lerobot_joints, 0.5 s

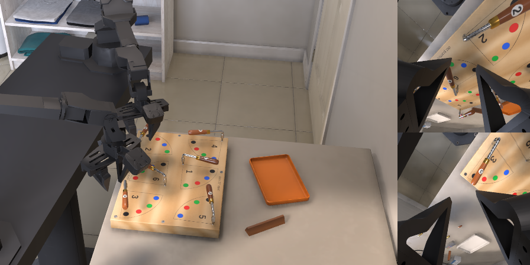R joints 32 0 108 -1 72 62, 354 -289 132, 1 -1 -100, 49 87 -1, 40. L joints 61 44 52 0 76 11, 345 -34 72, 7 -13 -99, 77 64 -3, 40. Camera 742 -1190 1034, -16 78 -61, 97 22 3
{"right_j1.pos": 32.0, "right_j2.pos": 0.1, "right_j3.pos": 107.8, "right_j4.pos": -0.8, "right_j5.pos": 72.3, "right_j6.pos": 61.5, "right_grip.pos": 61, "left_j1.pos": 60.6, "left_j2.pos": 43.6, "left_j3.pos": 52.2, "left_j4.pos": 0.0, "left_j5.pos": 75.5, "left_j6.pos": 10.7, "left_grip.pos": 61}

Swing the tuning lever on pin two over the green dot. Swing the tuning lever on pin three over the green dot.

{"right_j1.pos": 33.9, "right_j2.pos": 8.9, "right_j3.pos": 111.8, "right_j4.pos": 0.3, "right_j5.pos": 58.4, "right_j6.pos": 96.4, "right_grip.pos": 61, "left_j1.pos": 56.8, "left_j2.pos": 32.5, "left_j3.pos": 76.3, "left_j4.pos": -0.2, "left_j5.pos": 71.6, "left_j6.pos": -29.9, "left_grip.pos": 61}
